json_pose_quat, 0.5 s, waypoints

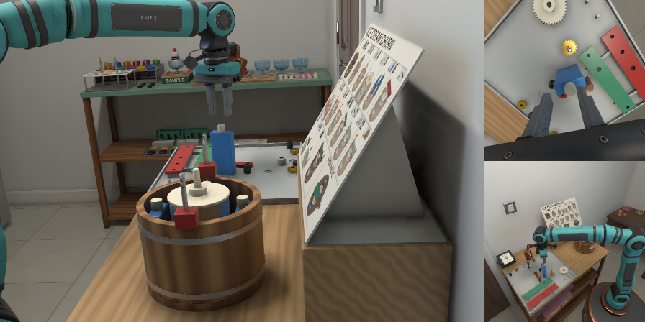R 380 562 984, 0 -1 -100, -98 18 0, 36. Camera 930 -628 1284, -37 87 -32, 93 37 -7
{"arm": {"position": [0.380, 0.562, 0.984], "rotation": [0.003, 0.640, -0.768, 0.004], "gripper": 0.036}}

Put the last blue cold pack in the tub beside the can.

{"arm": {"position": [0.374, 0.576, 0.980], "rotation": [0.000, 0.674, -0.739, 0.001]}}
